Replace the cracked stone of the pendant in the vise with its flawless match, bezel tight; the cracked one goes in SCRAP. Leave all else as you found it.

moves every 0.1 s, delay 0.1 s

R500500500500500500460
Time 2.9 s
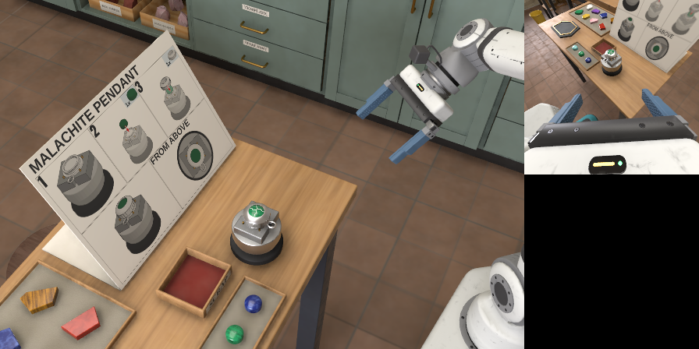C549 R549707449431566471460499592110e613631384

R497500499501502499460
R491501498504506497460
R485502496506509495467
R480502495507512492500
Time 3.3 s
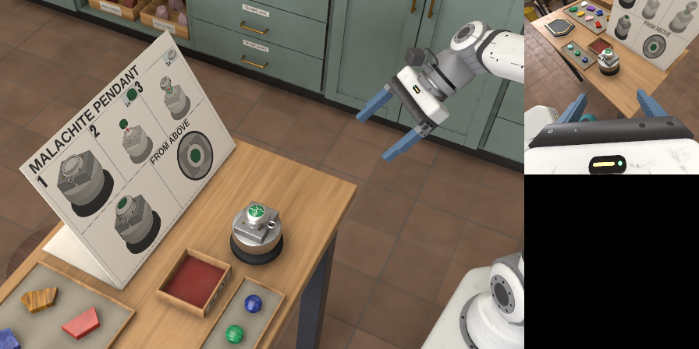C549 R547707449431568474464498593092e614631381

R477503495507514490500
R476503494508514490500
R475504492507513489500
R473505492506512487500
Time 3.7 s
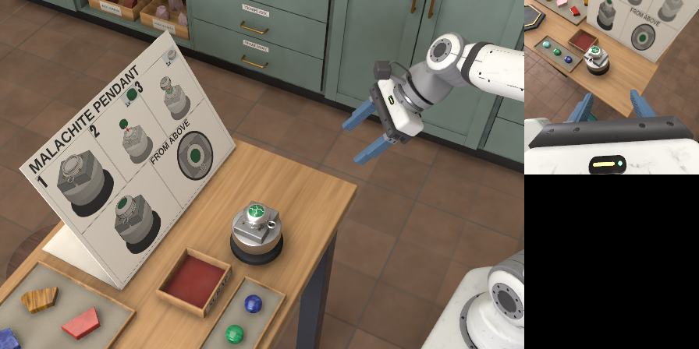C549 R537709446439580496482491598068e620632374

R470506491504511486500
R468507489503510485500
R466508487501509484500
R464510485499506483500
